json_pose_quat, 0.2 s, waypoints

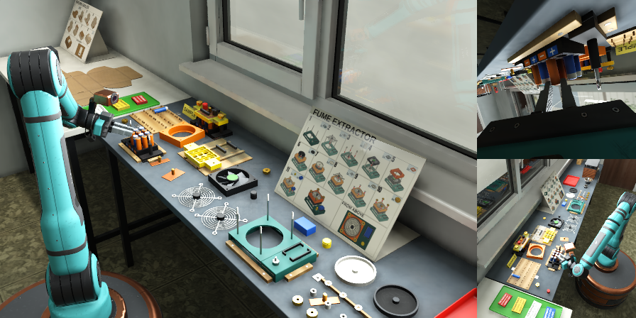R 318 502 78, 89 -31 -33, 32 95 0, 17. Base. Camera 180 -1197 894, 27 83 -49, 95 -32 -2
{"arm": {"position": [0.318, 0.502, 0.078], "rotation": [0.572, 0.133, 0.804, -0.096], "gripper": 0.017}, "base": [0.000, 0.000, 0.000]}

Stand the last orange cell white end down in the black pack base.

{"arm": {"position": [0.318, 0.502, 0.074], "rotation": [0.575, 0.128, 0.802, -0.096], "gripper": 0.027}}
